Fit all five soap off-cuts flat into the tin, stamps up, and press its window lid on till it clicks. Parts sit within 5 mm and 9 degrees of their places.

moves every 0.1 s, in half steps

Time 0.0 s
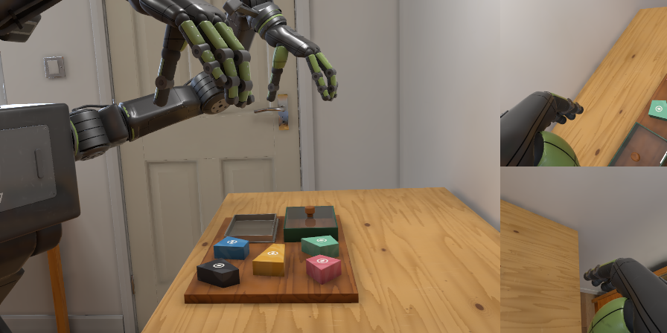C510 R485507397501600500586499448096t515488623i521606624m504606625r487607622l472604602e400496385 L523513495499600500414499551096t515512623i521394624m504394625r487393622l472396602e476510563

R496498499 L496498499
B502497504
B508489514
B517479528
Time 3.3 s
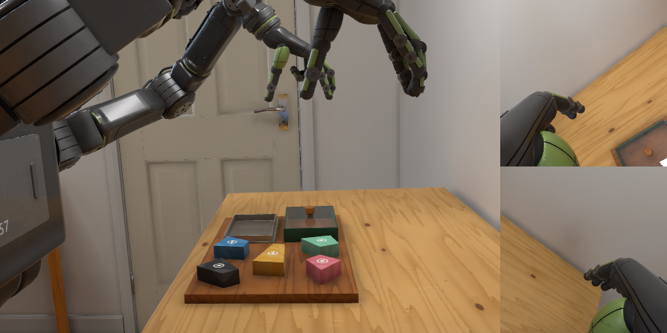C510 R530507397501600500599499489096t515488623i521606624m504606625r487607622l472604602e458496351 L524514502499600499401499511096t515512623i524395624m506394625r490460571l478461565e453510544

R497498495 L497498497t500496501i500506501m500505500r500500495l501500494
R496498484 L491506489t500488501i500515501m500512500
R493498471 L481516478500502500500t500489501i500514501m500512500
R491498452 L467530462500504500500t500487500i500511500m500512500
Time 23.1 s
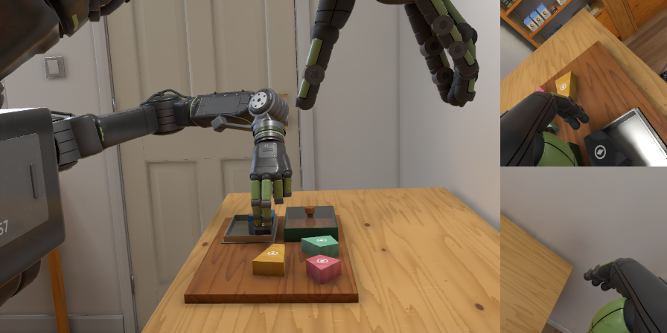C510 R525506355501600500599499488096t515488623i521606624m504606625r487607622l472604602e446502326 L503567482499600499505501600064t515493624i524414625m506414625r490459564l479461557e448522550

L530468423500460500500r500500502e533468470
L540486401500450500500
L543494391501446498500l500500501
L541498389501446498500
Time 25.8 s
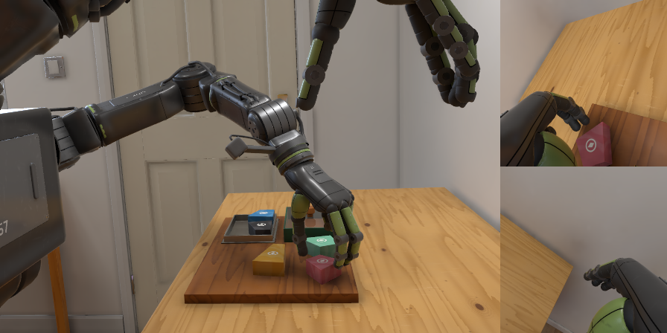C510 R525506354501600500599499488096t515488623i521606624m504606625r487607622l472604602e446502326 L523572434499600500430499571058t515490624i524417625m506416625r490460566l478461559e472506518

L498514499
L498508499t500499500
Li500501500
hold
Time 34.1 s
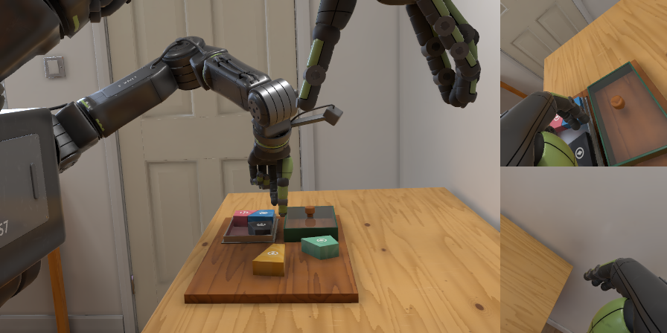C510 R525506354501600500599499488096t515488623i521606624m504606625r487607622l472604602e446502326 L512563478499600500505500400062t515492625i524414625m507415625r490460566l479461560e469494513

L558496410500488500500
L555498414500486500500
L547498426499488498500e525522403
L538500444499492498500e514520421
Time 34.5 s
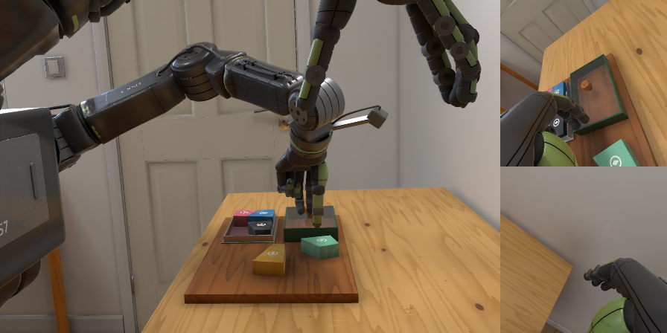C510 R525506354501600500599499488096t515488623i521606624m504606625r487607622l472604602e446502326 L524563460498600500514501401062t515492625i524414625m507415625r490460566l479461560e476499491

L524504465499496498500
L511506482
L504502495
hold
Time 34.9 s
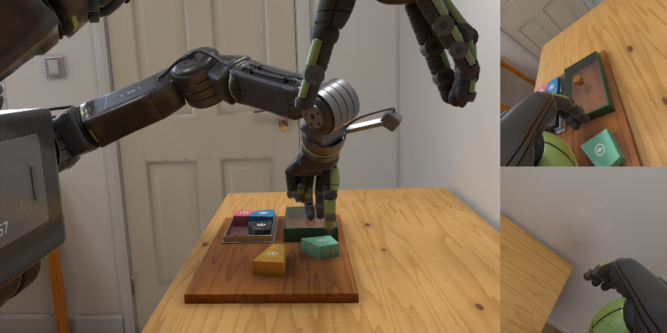C510 R525506354501600500599499488096t515488623i521606624m504606625r487607622l472604602e446502326 L526564456499600500515500401062t515492625i524414625m507415625r490460566l479461560e477502483

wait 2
L499498504
hold
L498498506
L498498506
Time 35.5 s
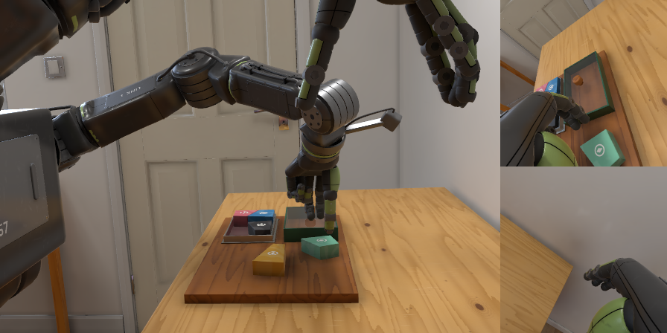C510 R525506354501600500599499488096t515488623i521606624m504606625r487607622l472604602e446502326 L526564456499600500515500401062t515492625i524414625m507415625r490460566l479461560e477502484

L498498506
hold
hold
L498510501
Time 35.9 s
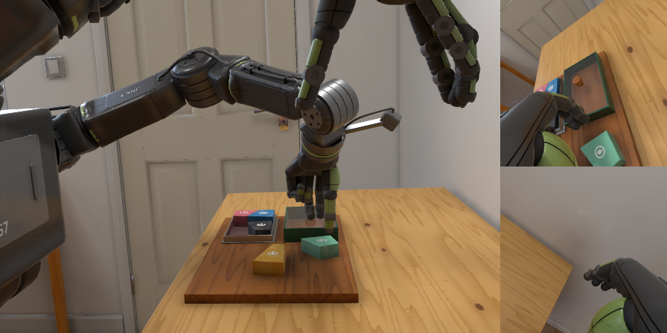C510 R525506354501600500599499488096t515488623i521606624m504606625r487607622l472604602e446502326 L527564457499600500515500401062t515492625i524414625m507415625r490460566l479461560e477502484

L498520501
L498528501
L498528501
L496524501
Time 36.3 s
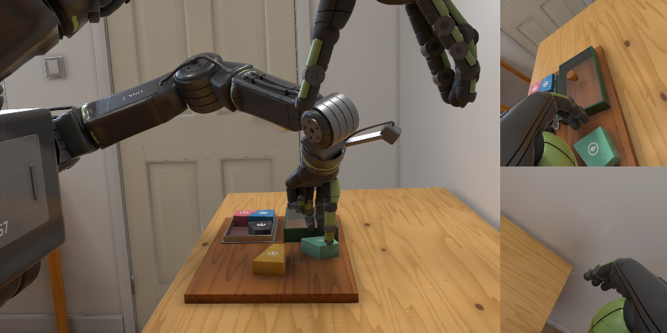C510 R525506354501600500599499488096t515488623i521606624m504606625r487607622l472604602e446502326 L526570457499600500515500401062t515492625i524414625m507415625r490460566l479461560e478505484

L496520501
L498516501
L499510502
hold
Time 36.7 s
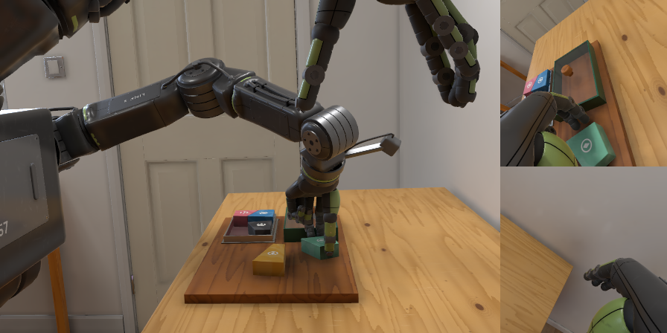C510 R525506354501600500599499488096t515488623i521606624m504606625r487607622l472604602e446502326 L526573457499600500515500401062t515492625i524414625m507415625r490460566l479461560e479507484

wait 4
L496498501
hold
hold
hold
Lt500489500i500512500m500512500
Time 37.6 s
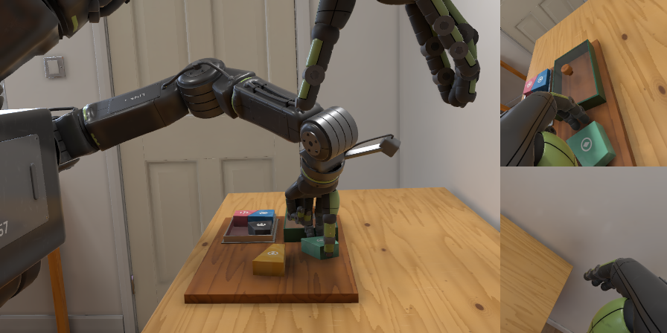C510 R525506354501600500599499488096t515488623i521606624m504606625r487607622l472604602e446502326 L526574456499600500515500401062t515492625i524414625m507415625r490460566l479461560e479507484

hold
Lt500489500i500511500
Lt500498500i499500500m499500500
Lt500492498i499501499m500501499r500500498l500499498
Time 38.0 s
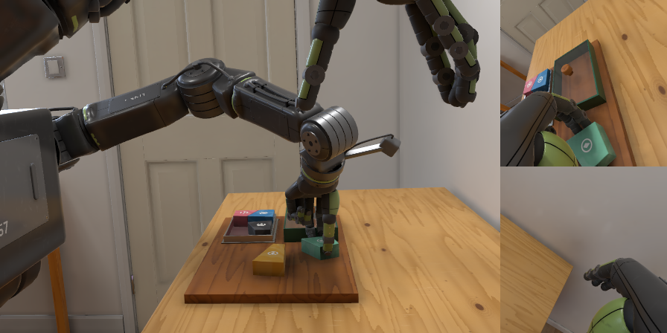C510 R525506354501600500599499488096t515488623i521606624m504606625r487607622l472604602e446502326 L526574456499600500515500401046t515485625i524424626m507424625r490460566l479461560e479507484

Lt501487498i499503499m500504499r500500497l501500497
L498490501t501488498
L498472501t501488498i500508499m500508498r500500497l501499497
L497456503500512500500r500500497l501499497
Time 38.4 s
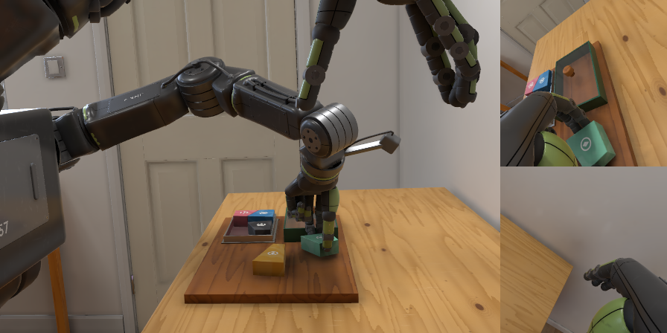C510 R525506354501600500599499488096t515488623i521606624m504606625r487607622l472604602e446502326 L526571456499600500515500401045t515483624i524423625m507423625r490460563l479461557e479505484

L492448506499534502500e483456524
L484452512499558502500r500500497l500500498e479448544
L476464518500574500500e473450569
L470478525500582500500m499507499r500499497l500500498e468460585
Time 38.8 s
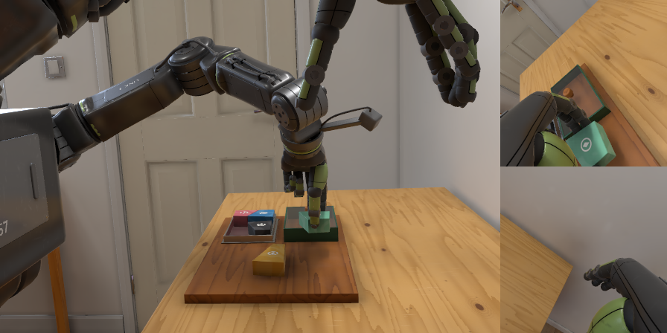C510 R525506354501600500599499488096t515488623i521606624m504606625r487607622l472604602e446502326 L523562458498600500476500403045t515484624i524424625m507424625r490460559l479460554e474495494

L467486528500584500500e466472594
L465492528499586502500e462484601
L463496527499586502500t501487498r500499498l500499499e457494602
L461500527499586502500e452508607
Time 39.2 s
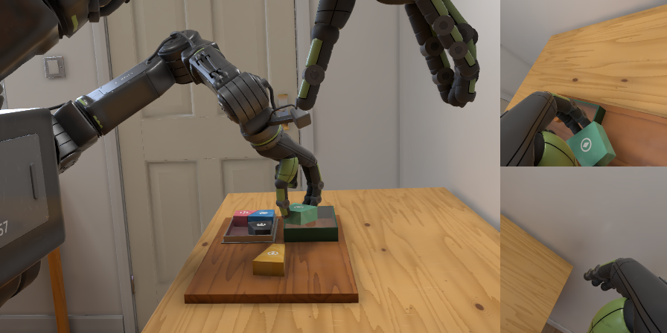C510 R525506354501600500599499488096t515488623i521606624m504606625r487607622l472604602e446502326 L516560464498600501422499437045t515484624i524424625m506424625r490459557l479460552e466491515

L463500527499584502500e447520608
L463498529500584500500r499499499l500499499e441534608
L463498529498586499500e434544604
L463500527498586501500e433552593
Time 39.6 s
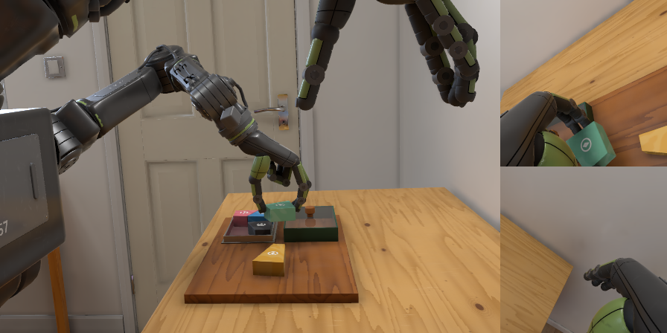C510 R525506354501600500599499488096t515488623i521606624m504606625r487607622l472604602e446502326 L509560470498600500400498496045t515484624i524424625m506424625r490458556l478458551e453498538

L465498528499586502500e434556581
L465498528500584500500e439554564
L466498526500582500500
L466498524500580500500
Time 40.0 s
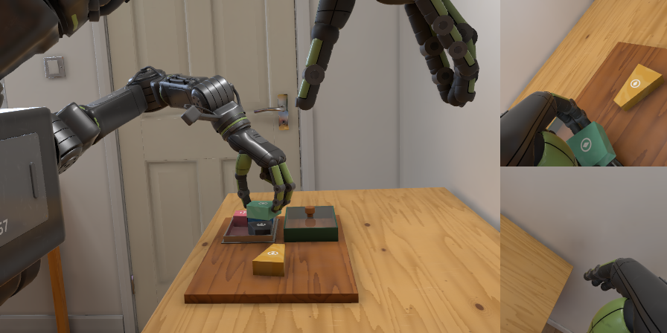C510 R525506354501600500599499488096t515488623i521606624m504606625r487607622l472604602e446502326 L502561475498600500413498549045t515484624i524424625m506424625r489458556l478458551e440509553

L468498524500580500500
L466500526500582500500
L465502528498586499500
L466504524498584501500
